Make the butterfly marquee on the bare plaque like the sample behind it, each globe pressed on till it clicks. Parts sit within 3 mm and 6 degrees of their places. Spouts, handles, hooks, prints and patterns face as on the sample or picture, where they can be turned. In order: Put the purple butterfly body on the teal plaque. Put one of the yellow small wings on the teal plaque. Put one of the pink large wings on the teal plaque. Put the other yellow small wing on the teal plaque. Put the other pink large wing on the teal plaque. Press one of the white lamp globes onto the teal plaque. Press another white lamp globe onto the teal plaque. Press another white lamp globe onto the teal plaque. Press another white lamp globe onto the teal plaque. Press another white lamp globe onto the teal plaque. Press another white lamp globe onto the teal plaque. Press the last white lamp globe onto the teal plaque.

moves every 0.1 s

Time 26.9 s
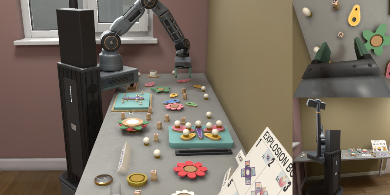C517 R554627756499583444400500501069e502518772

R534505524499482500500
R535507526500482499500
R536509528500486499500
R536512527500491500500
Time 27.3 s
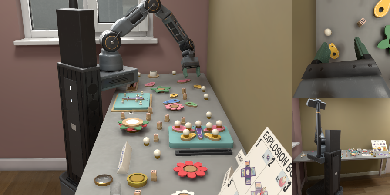C517 R569630768513582445403500476069e507525778

R529512522500495500500
R519509514
R509504507
R503501502
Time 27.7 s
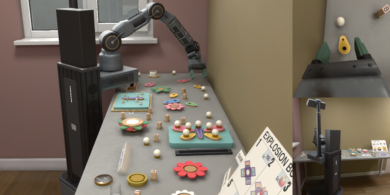C517 R578634774516582446404500472069e512533782

hold
hold
R498508501
R495517502
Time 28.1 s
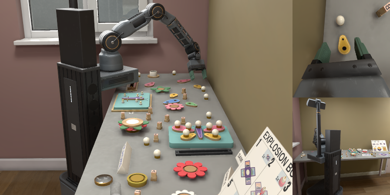C517 R578636775516582446404500472069e512534782

R496523502
R498524501500500499500
R499520500
R499514500
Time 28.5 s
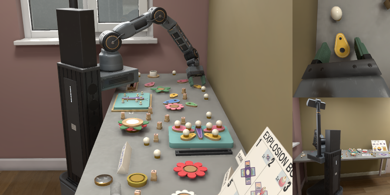C517 R577646775516582445404501472069e515540783

R500507500
hold
hold
R500501500500500500474
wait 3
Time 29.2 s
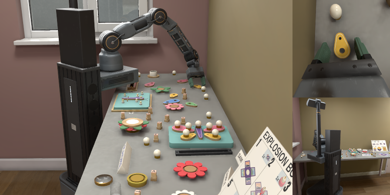C517 R577647775516582445404500472069e515541784

hold
hold
R501500500
hold
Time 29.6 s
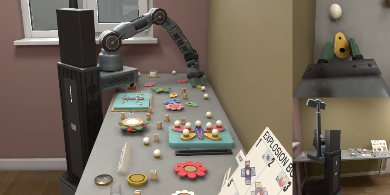C517 R577647775516582445404500472045e515541784

hold
hold
R500488500
R500474500
R500463500
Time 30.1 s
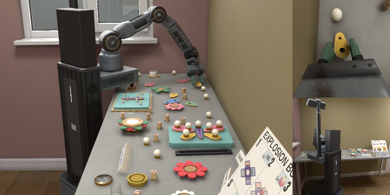C517 R577641775517582446404501472045e514537783

R500458500
R500464499
R499475499
R500487500
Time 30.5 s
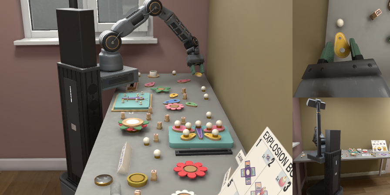C517 R577626775517582446404501472045e508528781

hold
hold
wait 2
B500500501
B496500506
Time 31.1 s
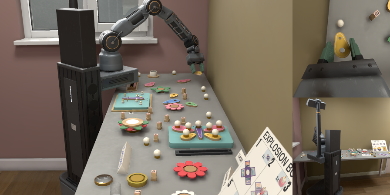C517 R577625775516582446404501472045e508527781

B489500516
B481499531
R499499500 B473499548
B466498561
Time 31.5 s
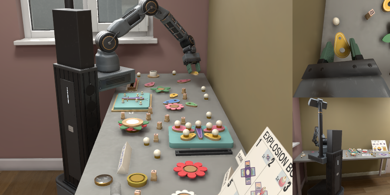C517 R571625776518582446405500468045e501527779

R499499501 B460496572
B455495579
B451494581
B449494582
